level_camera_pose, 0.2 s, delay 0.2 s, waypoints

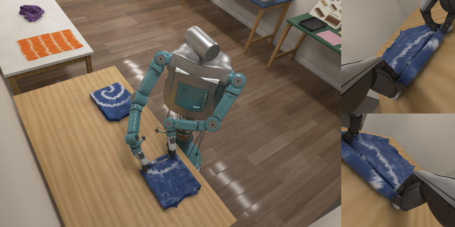R 4 1483 834, 5 100 -8, 60 -9 -79, 2, tips 17 41 122, 16 58 124, 4 58 124. L 173 1483 950, 3 100 -9, -34 10 94, 1, tips 17 -41 122, 16 -58 124, 4 -56 124. Base. Camera 1504, 9 75 66, 99 -12 0
R501871459505600492560491421002t500500500i500500500m500500500 L543871488503600491466510594001t500500500i500500500m500500500 B500500500

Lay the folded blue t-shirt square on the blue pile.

R501866458506600492560491421000t503527487i504479491m500492496 L544866487503600491466509594000t502473487i504521491m501508497 B501501500
